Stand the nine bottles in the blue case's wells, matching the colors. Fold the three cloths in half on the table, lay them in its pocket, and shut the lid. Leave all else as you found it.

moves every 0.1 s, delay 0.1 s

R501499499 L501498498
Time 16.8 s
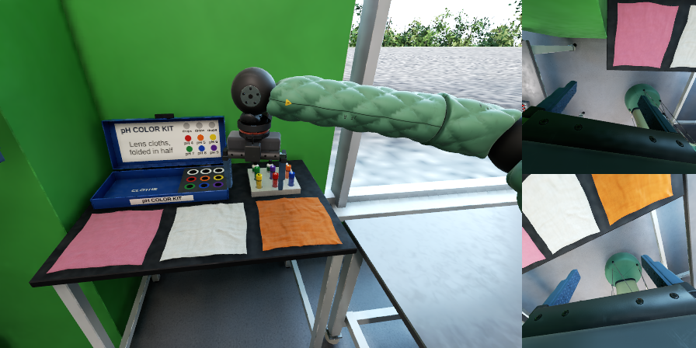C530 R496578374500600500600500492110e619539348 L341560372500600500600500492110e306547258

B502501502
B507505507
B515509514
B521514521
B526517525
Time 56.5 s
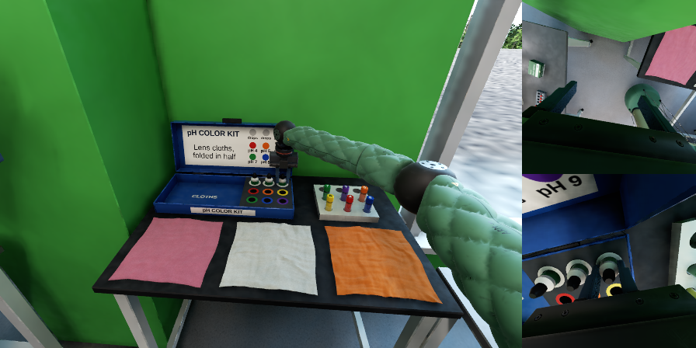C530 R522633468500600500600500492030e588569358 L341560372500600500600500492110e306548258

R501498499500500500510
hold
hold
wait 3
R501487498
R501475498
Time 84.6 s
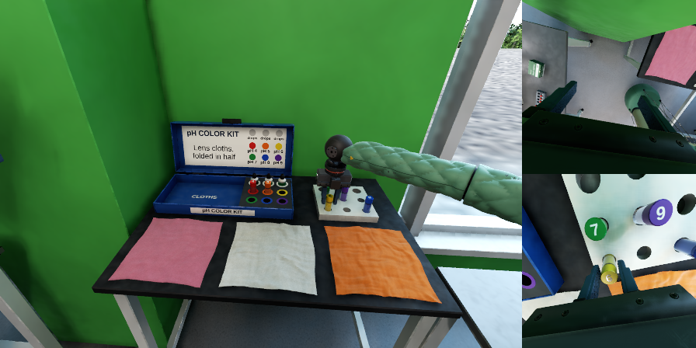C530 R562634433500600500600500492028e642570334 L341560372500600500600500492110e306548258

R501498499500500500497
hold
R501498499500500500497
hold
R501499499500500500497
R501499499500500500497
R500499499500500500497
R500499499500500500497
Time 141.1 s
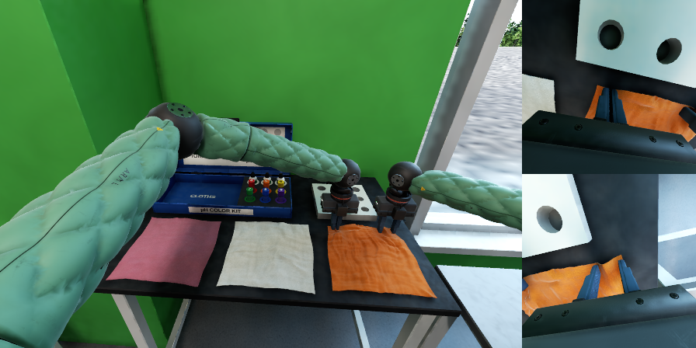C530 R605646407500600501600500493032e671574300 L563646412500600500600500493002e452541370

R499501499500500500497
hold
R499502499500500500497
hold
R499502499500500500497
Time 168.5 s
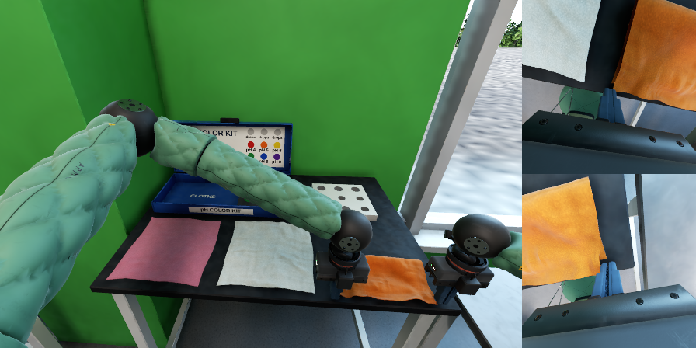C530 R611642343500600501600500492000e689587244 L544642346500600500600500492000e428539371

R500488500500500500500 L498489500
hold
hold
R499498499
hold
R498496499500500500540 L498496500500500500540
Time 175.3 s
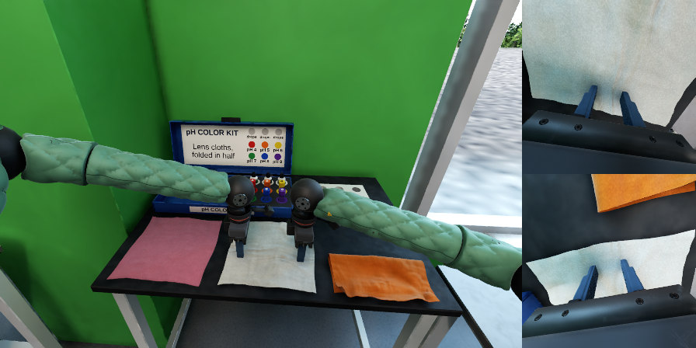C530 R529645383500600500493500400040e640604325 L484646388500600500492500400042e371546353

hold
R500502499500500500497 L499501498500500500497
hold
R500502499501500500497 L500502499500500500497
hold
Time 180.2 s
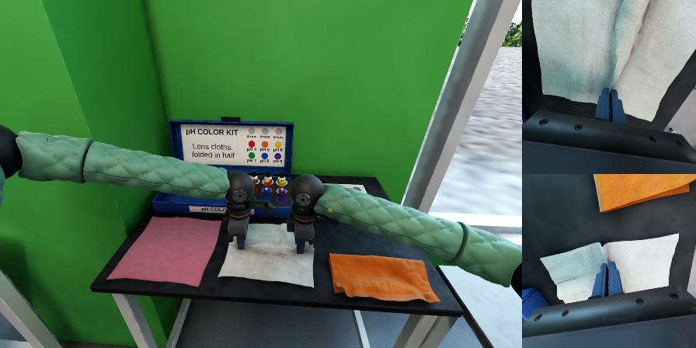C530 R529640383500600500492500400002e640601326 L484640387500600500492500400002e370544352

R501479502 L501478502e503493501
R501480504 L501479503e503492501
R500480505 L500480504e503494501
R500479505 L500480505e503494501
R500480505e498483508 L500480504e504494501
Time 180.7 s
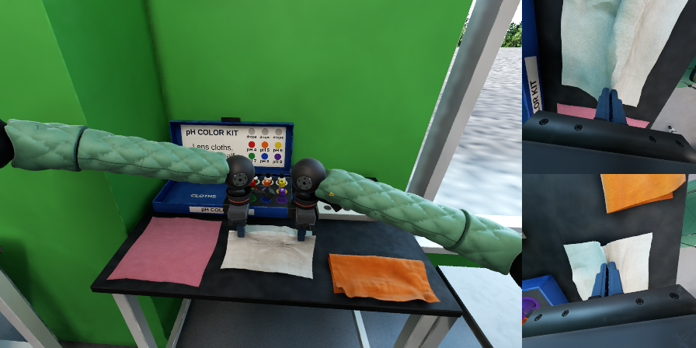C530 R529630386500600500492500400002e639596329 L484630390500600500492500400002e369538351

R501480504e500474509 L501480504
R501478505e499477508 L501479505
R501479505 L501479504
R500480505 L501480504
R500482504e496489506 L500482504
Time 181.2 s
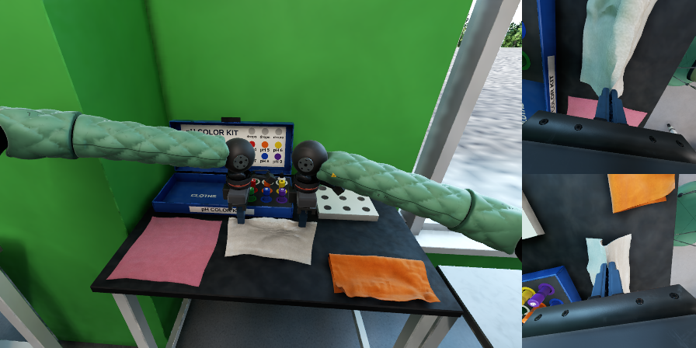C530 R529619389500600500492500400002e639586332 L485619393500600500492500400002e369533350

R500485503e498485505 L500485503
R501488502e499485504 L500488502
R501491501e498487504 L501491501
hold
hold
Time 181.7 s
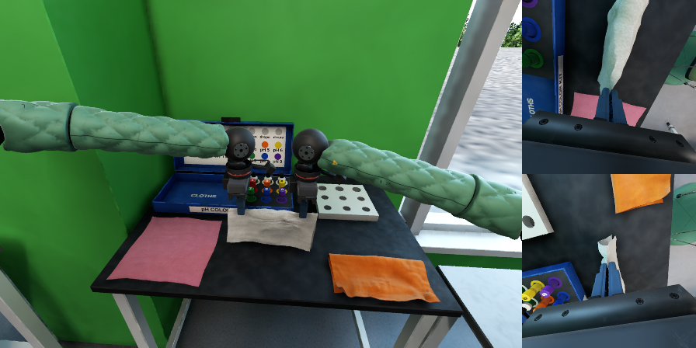C530 R530614391500600500492500400002e640578333 L485614394500600500492500400002e370531349

R500499499 L500499499
hold
hold
hold
hold
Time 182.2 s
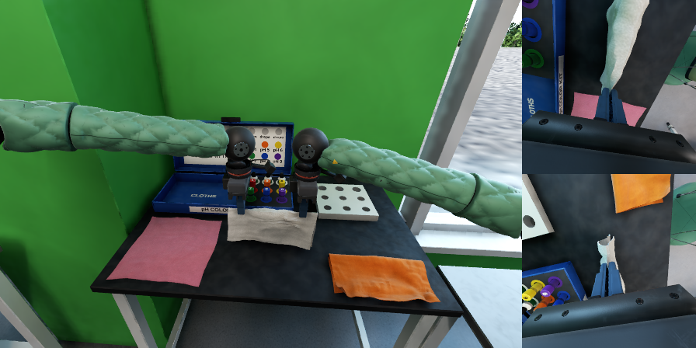C530 R530614391500600500492500400002e640578333 L485614394500600500492500400002e370531349

hold
hold
hold
hold
hold
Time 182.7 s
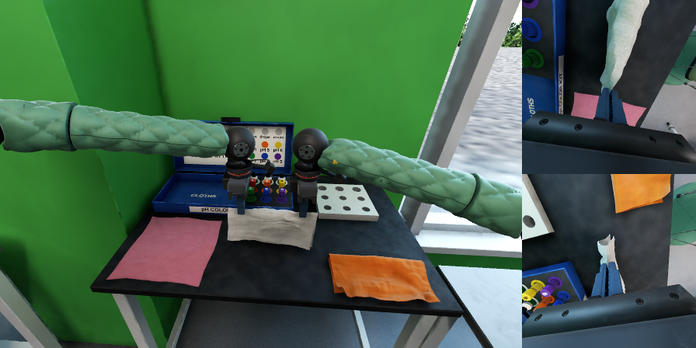C530 R530614391500600500492500400002e640578333 L485614394500600500492500400002e370531349

hold
hold
hold
R500501495501500500500 L500500495501500500500
R499503491503500499500 L499503491503500500500
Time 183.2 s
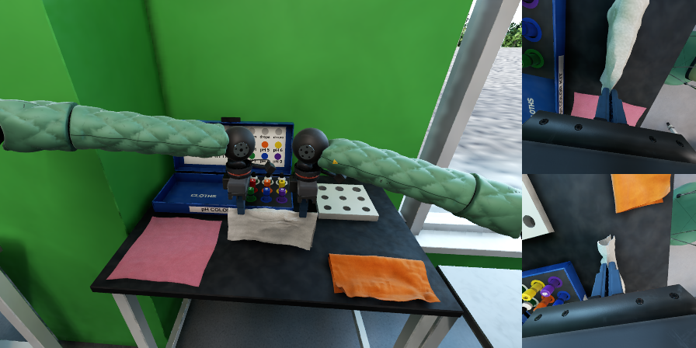C530 R529614390500600501492501400002e640578333 L485614393500600500492500400002e369531349

R499505487504500499500 L499505487504500500500
R499506485504500500500 L499506484504500500500
R500507483504500500500 L499507483504500500500
R500508483504500500500 L500508484504500500500e498503500
R499509484504500500500 L500509484505500499500e499503500
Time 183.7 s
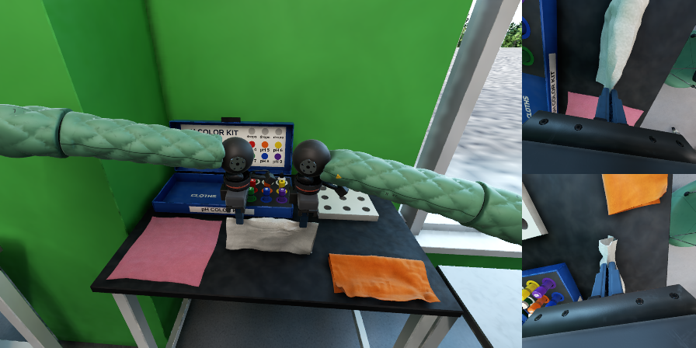C530 R529618383501600508492508401002e644580330 L484618386500600508493508401002e366532348

R499510485505500500500 L499510484505500500500
R499511486506500499500 L499511486506500500500
R499512487507500499500 L499512487507500499500
R499512487507500500500 L499512487507500499500
R499512487507500500500 L499512487506500500500
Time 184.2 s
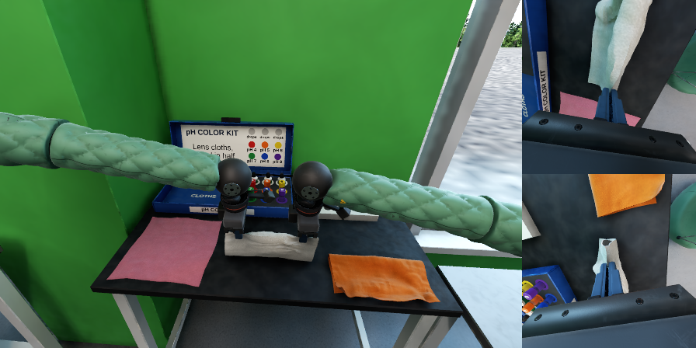C530 R528625376501598520492520402002e646584327 L484625379502598520493520402002e364534347

R499512487506500499500 L499512487506500500500
R499511487506500499500 L499511487506500500500
R499511487506500500500 L499511487506500499500
R499512487506500500500 L500512487506500499500
R500512487507500500500 L500512486507500500500e503509504
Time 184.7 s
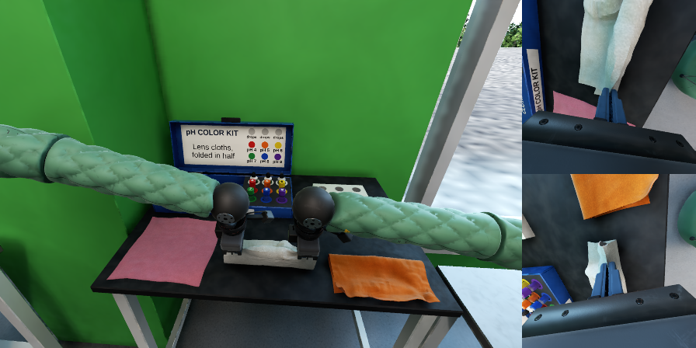C530 R528633369502595531493531405002e648588324 L483633373503595530493531405002e363539347

R500510487508500499500 L499510487508500500500e502508503
R499510486507500499500 L499510486507500500500e501511503
R498510485505500499500 L499510485505500500500e501512503
R499509484504500500500 L499509484504500500500e501511503
R499509484504500500500 L499508484504500500500e501511503
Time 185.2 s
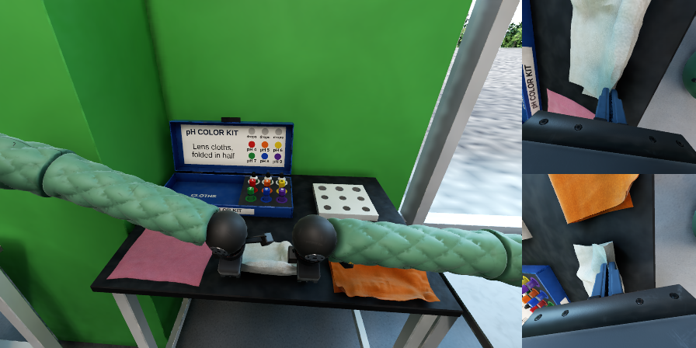C530 R527638362503591542493542409002e649593321 L482638365503591541493541409002e364543348

R499506485504500500500 L499506486504500500500e502509503
R499505487503500500500 L499505487504500500500e503508503
R499503490502500500500 L500504490503500500500e502506503
R500502494502500499500 L500502493502500500500
R500501496
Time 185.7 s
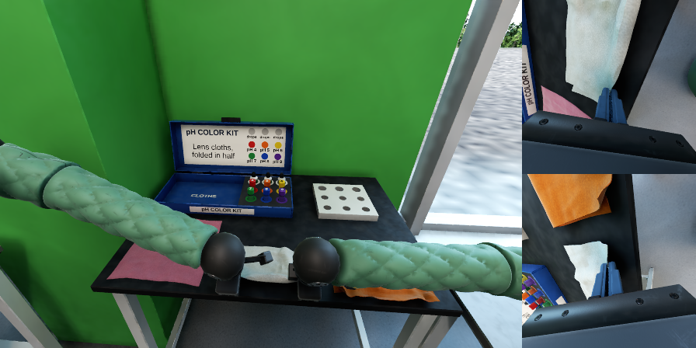C530 R527642356504588547493547412002e649596320 L482642360503588547493547412002e365546350

hold
L500499499
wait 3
L499499499
hold
hold
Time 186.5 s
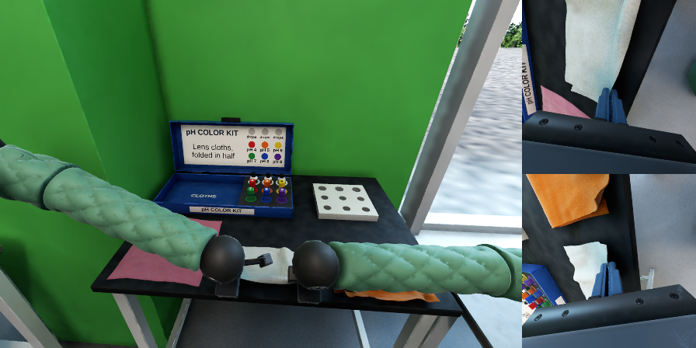C530 R527642356504588547493547412002e649596320 L482642359503588547493547412002e365547350

hold
R500499499500500500522 L500499499500500500522
hold
hold
hold
hold
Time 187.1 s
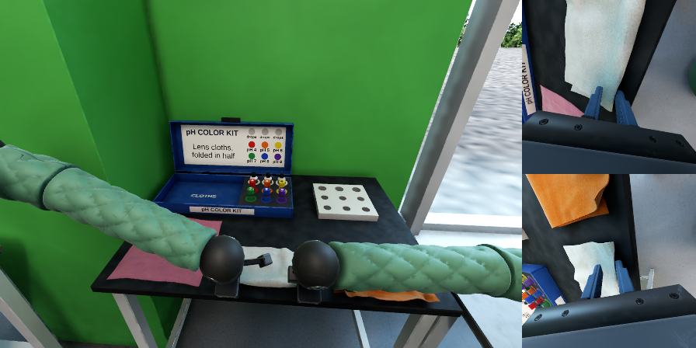C530 R527642356504588547493547412024e649596320 L482642359503588547493547412024e365547350

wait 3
R500488497499500500522 L500488496499500500522
R498477494497500501500 L499477494497500500500
R491467495496500501500 L492467496496500500500
R484467499495500500500e484484520 L484467500495500500500e478477480
R473477507493500500500 L473477508493500500500
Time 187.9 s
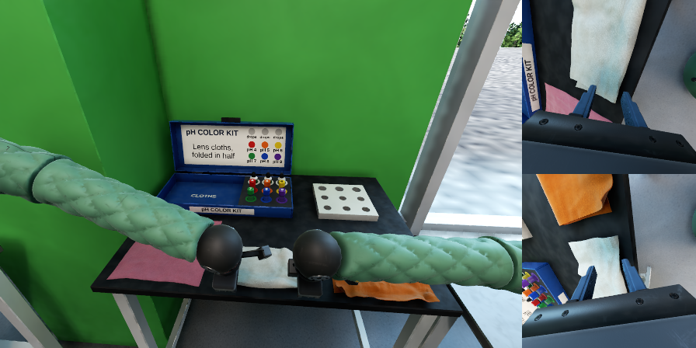C530 R524632355503590543493543410046e645591325 L479632358503590542493543410046e358539344

R465491515492500500500 L465491515491500501500
R460498518492500500500 L461498519492500501500
R458498519493500501500 L459499520493500500500e466501468
R458498519493500501500 L458498520493500500500
R460498518494500501500 L460497519494500501500
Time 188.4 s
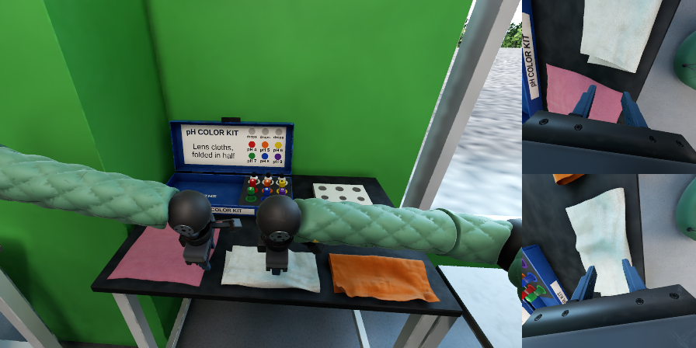C530 R505628363503596529493529405046e625591340 L460628367503596529493529405046e340537326

R460498519494500501500 L461497519494500501500
R460498519493500501500 L460498520493500501500e481503478
R460498519493500501500 L460498520493500501500e486502482
R459498519494500501500 L460497521494500501500e488503484
R460498518494500501500 L460497520494500501500e491505487
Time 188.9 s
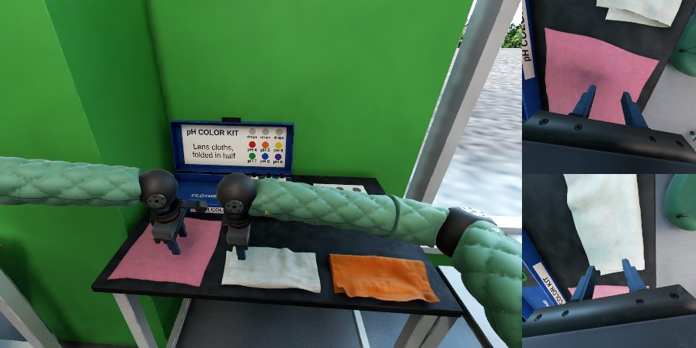C530 R483628374502599516492516402046e603592350 L438628379501599516492516402046e329539313

R460497518494500501500 L460497520494500501500e491504488
R460497519494500501500 L460497519493500501500e493504491
R461499518494500501500 L461498519493500501500e496504495
R465506516494500501500 L465506517494500501500e499506500
R470514514496500501500 L471514515495500501500e502508505
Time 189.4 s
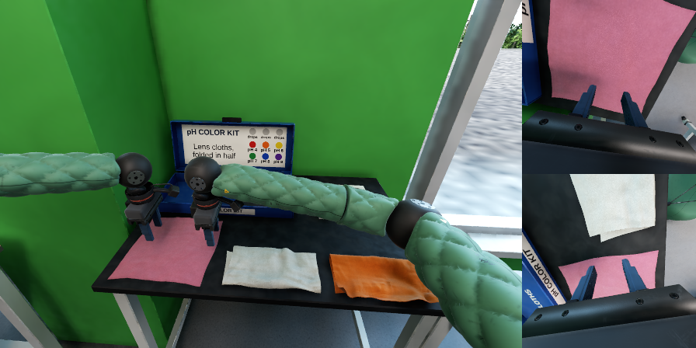C530 R461628385501600503492503400046e581592356 L417628390501600503492503400046e325541306

R482523508498500501500 L482523509e504508508
R493528502 L493527503e506509511
R500523500 L499523499
R501516500 L501516499
R501508499 L501508499
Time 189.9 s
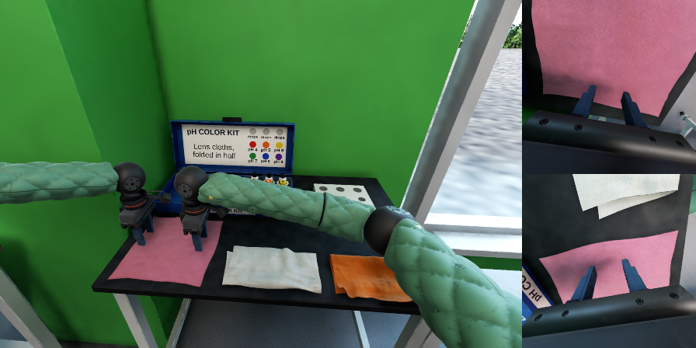C530 R454641388500600500492500400046e576598354 L410641393500600500492500400046e326545308

hold
hold
hold
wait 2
L502497499
hold
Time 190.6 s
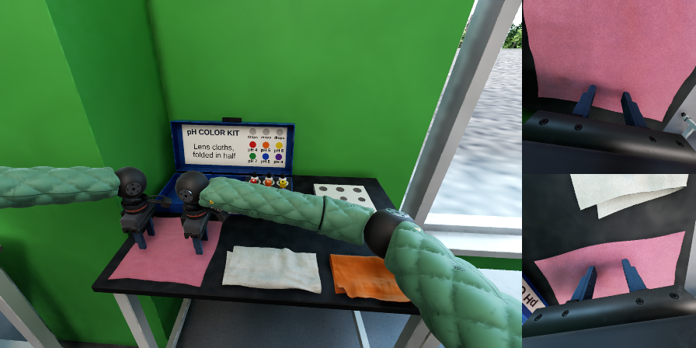C530 R454642388500600500492500400046e576598355 L410643393500600500492500400046e326545308

hold
hold
R500501499 L501500499
R500504499 L501504499
R501507499 L501507499
R501507499 L501507499
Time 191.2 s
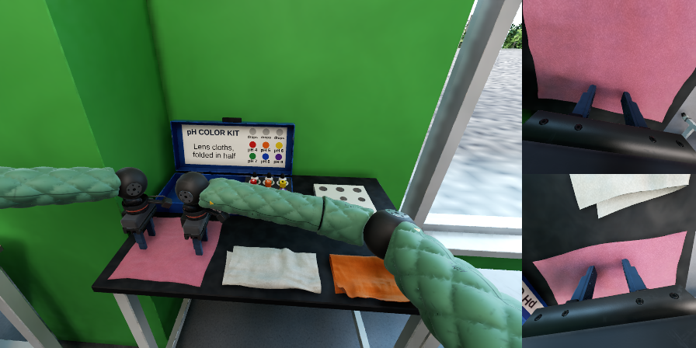C530 R454644388500600500492500400046e576599354 L410644394500600500492500400046e326546309

R501506499 L501506499
R501504498 L501503499
L501502499
R501503499
R501502499
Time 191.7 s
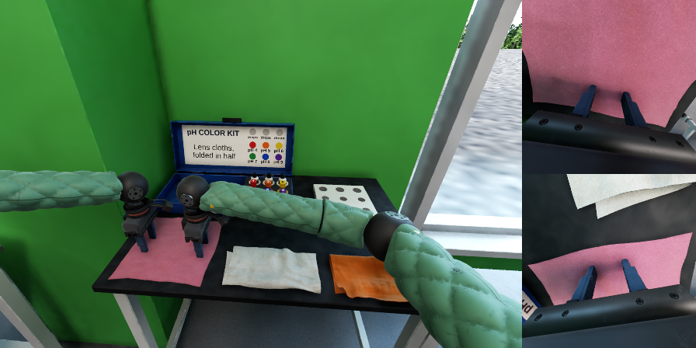C530 R454646389500600500492500400046e575600355 L410646394500600500492500400046e326547310

hold
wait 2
R500502499500500500497 L501502499500500500497
L501501499
R501501499501500500497 L501501499500500500497
hold
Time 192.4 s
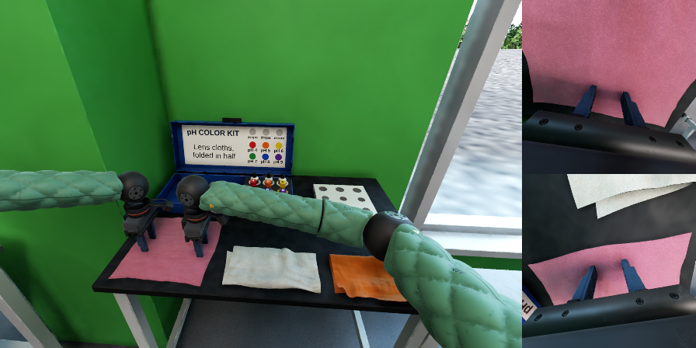C530 R454646389500600500492500400042e575600355 L410646394500600500492500400043e326547310

R501501499500500500497 L501501498500500500497
hold
R501501499500500500497 L501501498500500500497
hold
R501501499501500500497 L500501499500500500497
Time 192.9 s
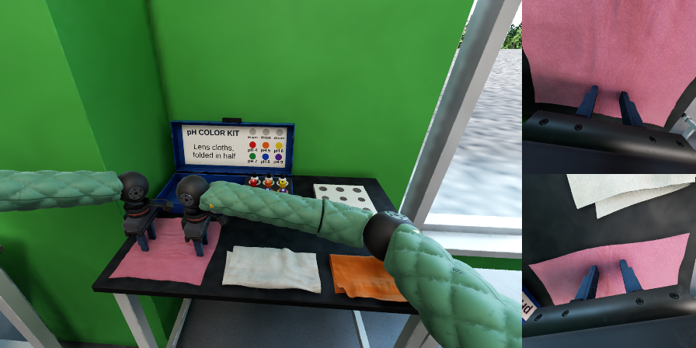C530 R454646389500600500492500400038e575600354 L410646394500600500492500400039e326547310

hold
R501502499500500500497 L500501499500499500497
hold
R501501500500500500497 L501501499500500500497
hold
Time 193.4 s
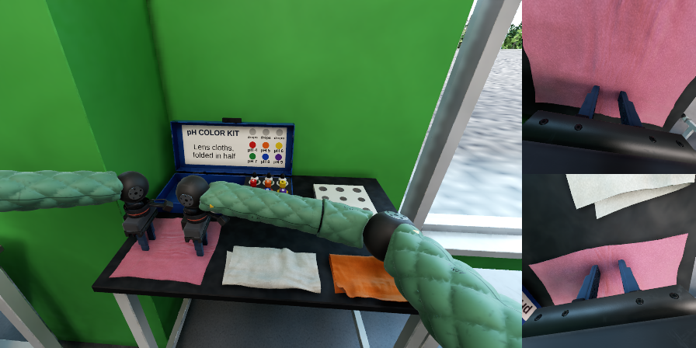C530 R454646389500600500492500400032e575600355 L410646394500600500492500400033e326547310

R501502500501500500497 L500501499500500500497
hold
R501501499500500500497 L501501498500500500497
hold
R501501500500500500497 L500501499500500500497
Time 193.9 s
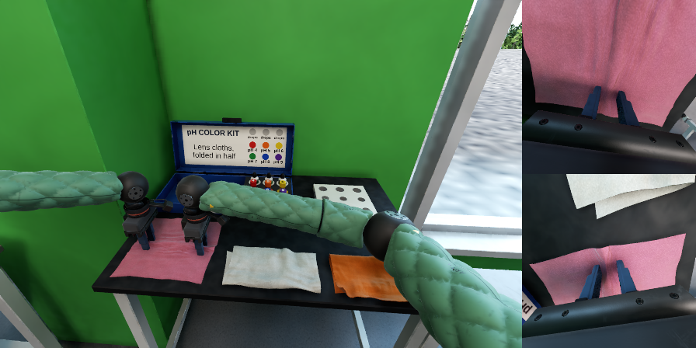C530 R454646389500600500492500400028e575600355 L410646394500600500492500400029e326547310

hold
R501502499501500500497 L501501499500500500497
hold
R501501499500500500497 L500501498500500500497
hold
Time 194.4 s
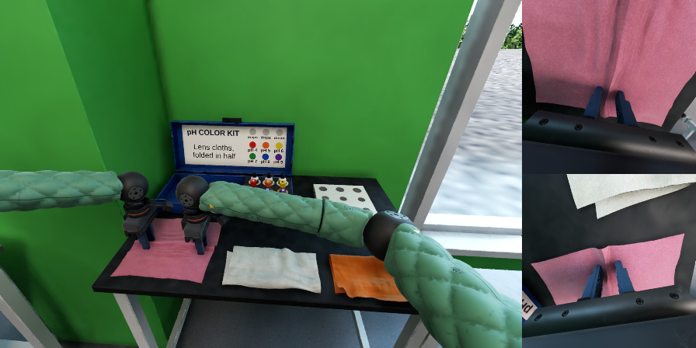C530 R454646389500600500492500400022e575600355 L410646394500600500492500400023e326547310

R501501500500500500497 L501502499500500500497
hold
R501502499501500500497 L500501499500500500497
hold
R501501499500500500497 L501501499500500500497
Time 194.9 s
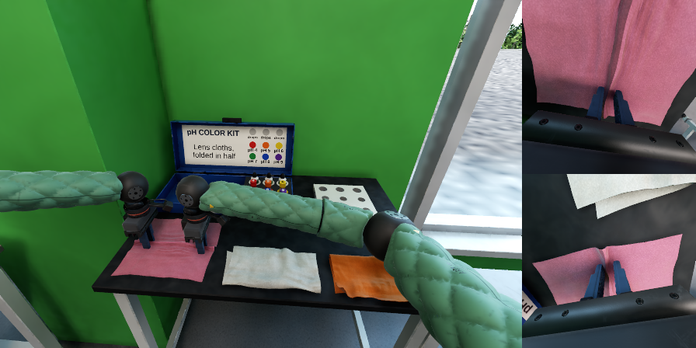C530 R454646389500600501492501400017e575600355 L410646394500600500492500400019e326547310

hold
R501502500500500500497 L500502499500500500497
hold
R501501499500500500497 L500501498500500500497
hold
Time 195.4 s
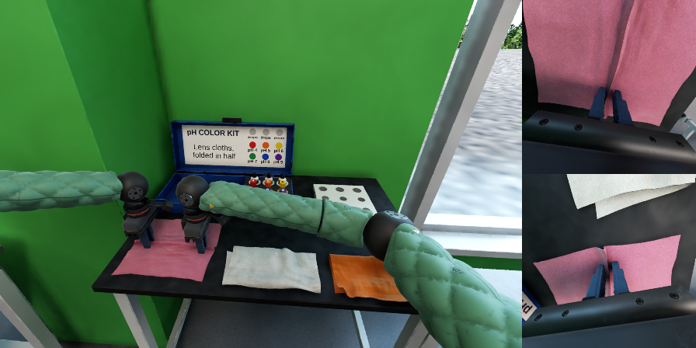C530 R454646389500600500492500400012e575600355 L410646394500600500492500400013e326547310

R501502499501500500497 L501501499500500501497
hold
R501501499500500500497 L501502499500500500497
hold
L500501498500500500497
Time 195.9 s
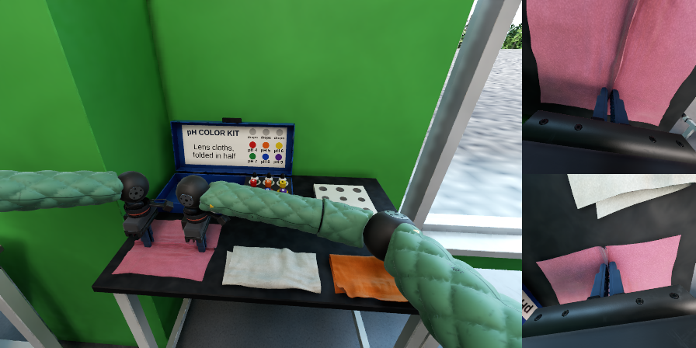C530 R454646389500600500492500400004e575600355 L410646394500600500492500400007e326547310

hold
R501502499500500500497
hold
R501501498
L500502498
hold
R501502498500500500506
hold
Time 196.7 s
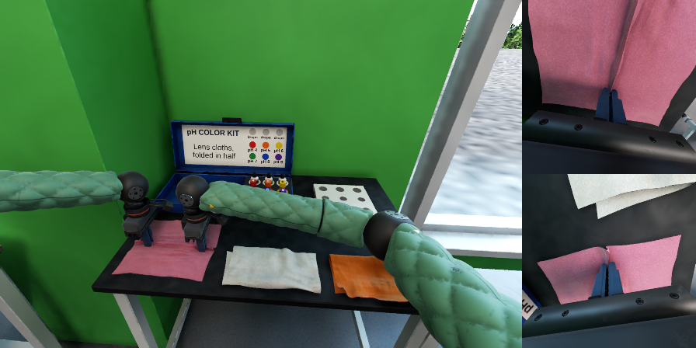C530 R454646389500600501492501400002e575600354 L410646394500600500492500400002e326547310

L500501498
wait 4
R501497499 L500497498
R501492499 L501491498
R501484500 L501484499
R502479500 L502480500
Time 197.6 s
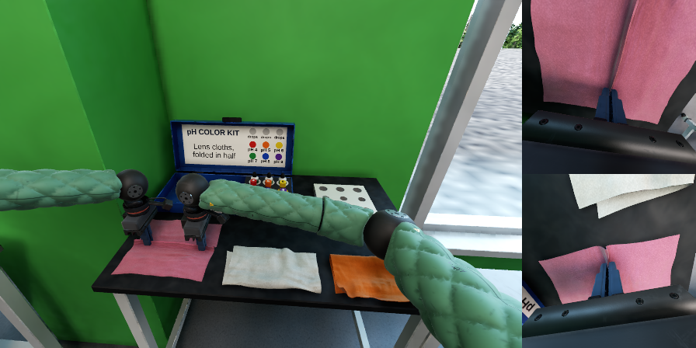C530 R454643389500600500492500400002e576598354 L410643393500600500492500400002e326546308

R502478500 L502478500
R502480501 L502479500
R502479503 L501479502
R502479504 L502479503
R502479503 L502479502e504494505
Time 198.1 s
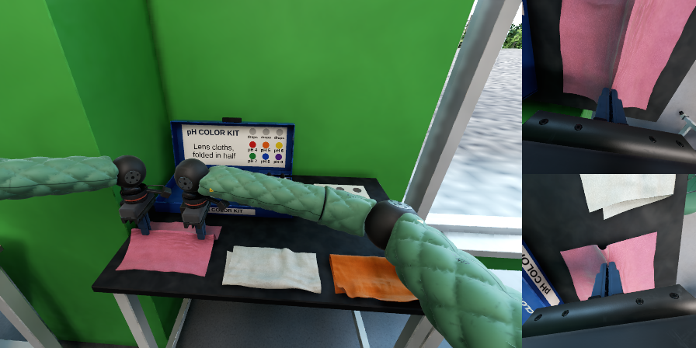C530 R455632390500600500492500400002e576592356 L411632395500600500492500400002e326544307

R502480503 L502479501e504494505
R502479503 L502479502e504495505
R502478503 L502479502e504494505
R502479503e497484504 L502479502
R502479503e497473506 L502478502
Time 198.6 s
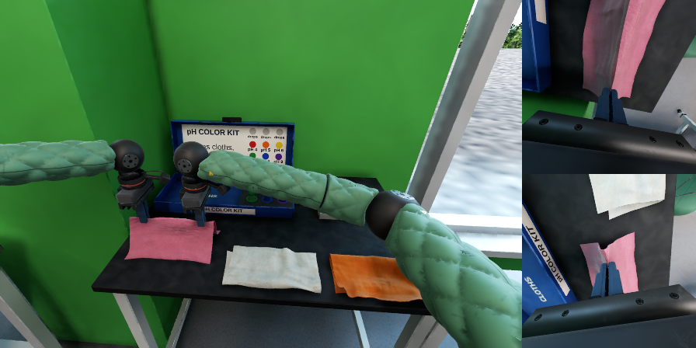C530 R456621392500600500492500400002e576585358 L411621396500600500492500400002e326539307

R502482503e498479504 L502482501
R502484502e496490502 L502485501
R502488501e496496501 L502488501
R501491501 L502491500
R501495500 L501494499
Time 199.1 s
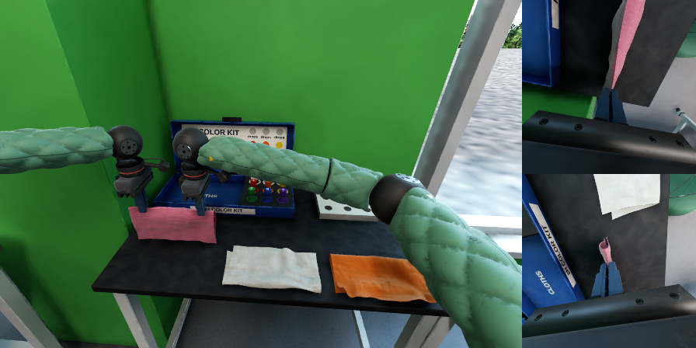C530 R456614394500600500492500400002e576577359 L412614397500600500492500400002e326537307

hold
hold
L501499499
hold
hold
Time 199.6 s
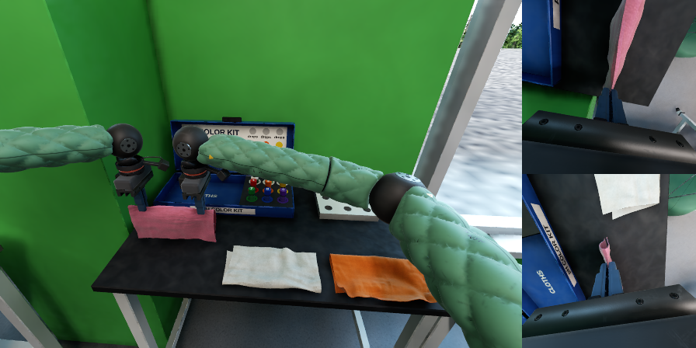C530 R456614394500600500492500400002e576577359 L412614397500600500492500400002e326537307

hold
hold
hold
hold
hold
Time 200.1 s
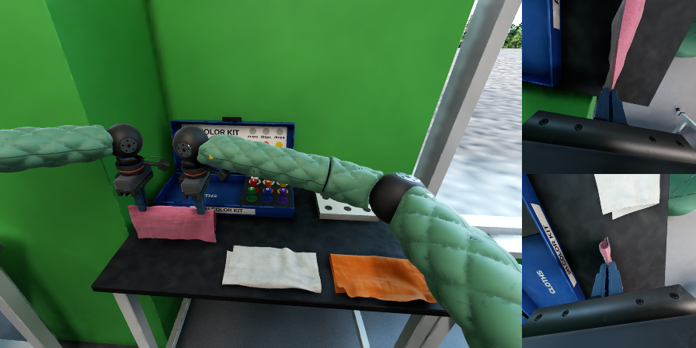C530 R456614394500600500492500400002e576577359 L412614397500600500492500400002e326537307

R501500495501500500500 L500501495502500500500
R500503491503500500500 L500503490503500500500
R500505486504500500500 L500505486504500500500
R500507483505500500500 L499507484505500500500
R500508483505500499500 L499508483505500499500
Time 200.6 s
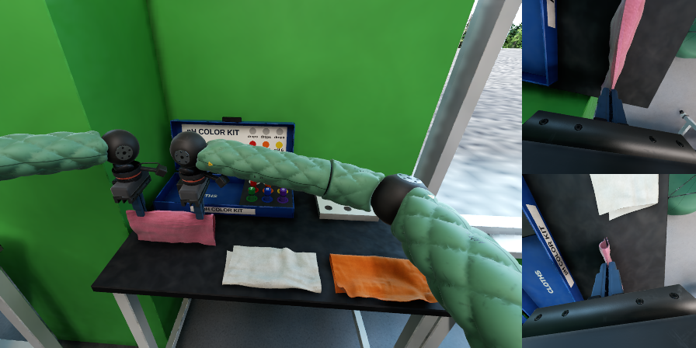C530 R456616389500600506492506400002e578578359 L411617392500600506492506400002e323540302

R500509484504500499500 L500509483504500499500
R499511485505500500500 L500511484505500500500
R500512485507500500500 L500511486507500500500e494506489
R500512486507500500500 L500512487508500499500
R500512486507500499500 L500511487507500499500
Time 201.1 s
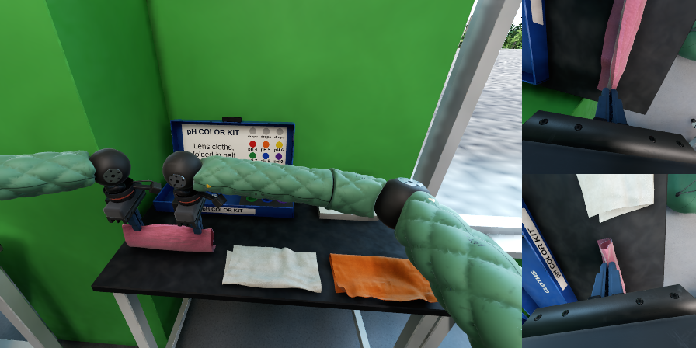C530 R455623382501599517492517402002e579580359 L411623385501599517492517402002e318544293

R500512487507500499500 L500513486506500500500
R500513487507500500500 L500513487507500500500
R500514487506500500500 L500513486507500500500
R500513487506500499500 L500512486507500499500
R500513486508500499500 L500513487507500499500
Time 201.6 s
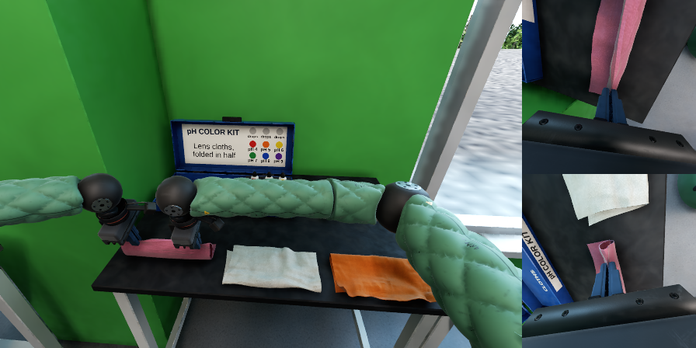C530 R455631375503596529492529405002e579583358 L411631378502596529493529405002e314549285

R500512486508500500500 L499513487508500500500
R500511486507500500500 L500511486507500500500
R500511486506500499500 L500510485506500500500
R499510484505500499500 L500510484505500500500
R500509484505500500500 L499509484505500499500
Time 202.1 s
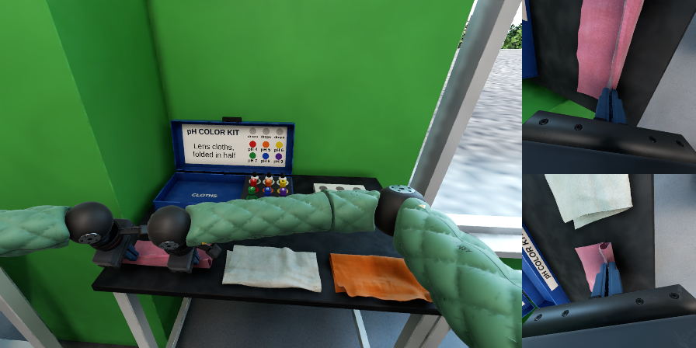C530 R454638368504591541493541409002e577585358 L410638371503591540493541409002e310555277

R500507486504500500500 L499508486505500499500
R500506487504500500500 L500506487504500500500
R501504490503500500500 L500503490503500500500
R501502493502500500500 L501502493502500500500
R501501496 L501501496
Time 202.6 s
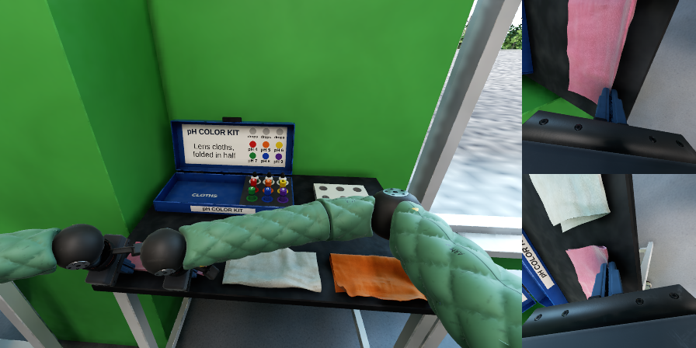C530 R454641362503588546493547412002e576587359 L410641366504588546493547412002e309558271

hold
hold
hold
R500498499501500500522 L501498498501500500522
hold
hold
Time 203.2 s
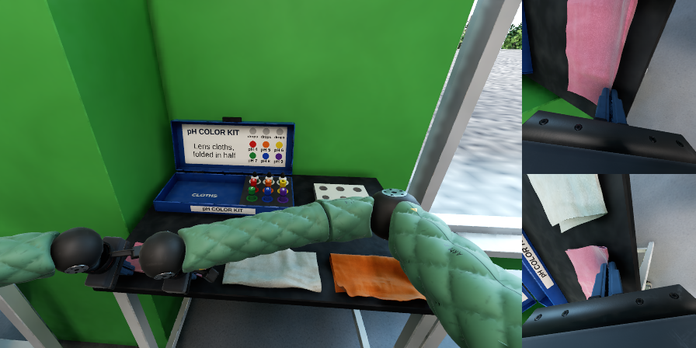C530 R454641362504588547493547412012e575587358 L410642365504588547493547412002e309558270

hold
hold
hold
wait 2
R501485495496500500500 L500485496496500501500e501494502
R501472492492500500500 L500472493492500501500e500492501
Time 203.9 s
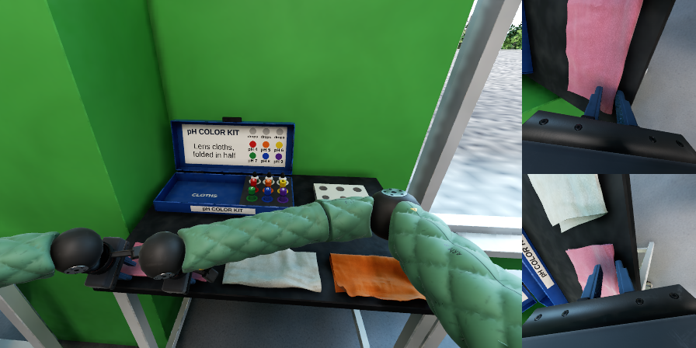C530 R454641362504588546493547412024e575586359 L410641365504589546493547412024e309557270

R500467492491500501500 L501467492491500501500e501492501
R500471492492500501500 L501471492491500501500e501494503
R501481495495500500500 L501480495e502496504
R501493498498500500500 L501492498498500500500
hold
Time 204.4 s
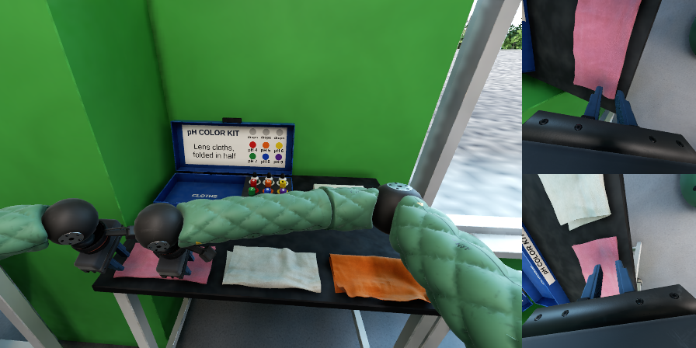C530 R453628359503594534493535406024e576583359 L409628362502594535492535406024e308555269

hold
B500499501
B498493510
B496482527
B495470544
